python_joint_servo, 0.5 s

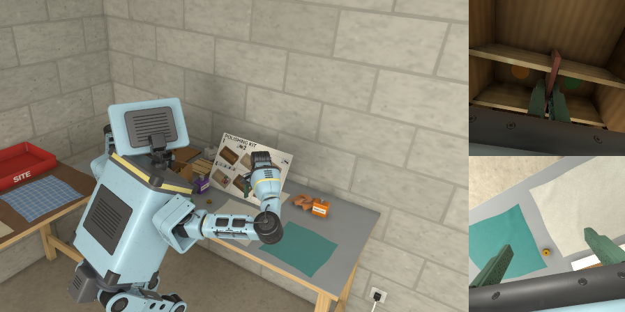R joints 145 66 -81 116 112 -112 55, 411 -329 192, 0 0 -100, 1 100 0, 110. L joints 135 67 -95 137 99 -91 2, 366 269 45, 0 0 -100, 92 38 0, 8. Torso joints 327. Base. Camera -644 -1161 1137, 64 60 -48, 70 -71 6
right.servo_j([2.529, 1.149, -1.416, 2.023, 1.956, -1.950, 0.968])
right.gripper.move(0.110)
left.servo_j([2.362, 1.169, -1.656, 2.388, 1.721, -1.591, 0.041])
left.gripper.move(0.008)
torso.move(0.327)
base.move(0.000, 0.000, 0.000)

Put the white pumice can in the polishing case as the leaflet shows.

left.servo_j([2.367, 1.169, -1.650, 2.387, 1.730, -1.597, 0.041])
left.gripper.move(0.024)
